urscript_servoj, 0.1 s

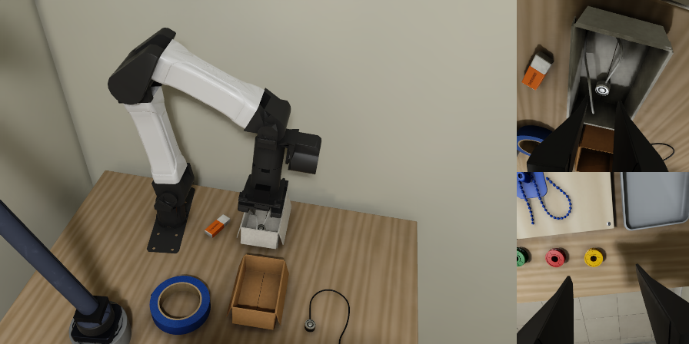R joints 0 28 70 85 88 2, 398 -294 121, -6 4 -100, 4 100 3, 75. L joints 7 -9 126 67 79 -88, 267 285 60, -8 -19 -98, 99 -9 -6, 34. Camera 320 -426 821, -7 74 -67, 100 9 0
servoj([-0.0043, 0.4917, 1.2228, 1.4847, 1.5347, 0.0361]) # right
rq_move(0) # right
servoj([0.1177, -0.1626, 2.1994, 1.1621, 1.3712, -1.5433]) # left
rq_move(139) # left

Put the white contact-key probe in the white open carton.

servoj([0.1447, -0.2054, 2.1024, 1.2605, 1.4455, -1.5014]) # left
rq_move(119) # left
